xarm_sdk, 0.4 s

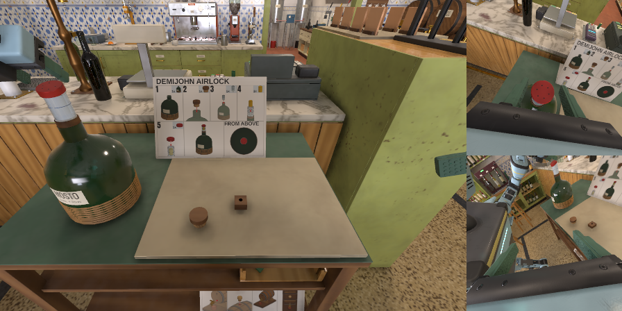R 372 -146 359, -4 90 -43, 98 -4 -19, 110. L 534 506 363, 71 31 -63, 40 -92 0, 62. Head 15 36. Camera 214 23 479, 78 21 -59, 26 -97 0
right.set_servo_cartesian([372.0, -145.7, 359.2, -156.4, -61.9, 66.4])
right.set_gripper_position(850)
left.set_servo_cartesian([533.7, 505.7, 362.9, -179.6, -50.9, 23.1])
left.set_gripper_position(478)
head.move(15.0, 35.8)

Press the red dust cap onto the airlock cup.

right.set_servo_cartesian([372.1, -145.6, 359.0, -156.3, -61.9, 66.4])
left.set_servo_cartesian([533.1, 505.6, 363.7, -179.5, -50.9, 23.1])
left.set_gripper_position(200)
head.move(15.1, 35.9)
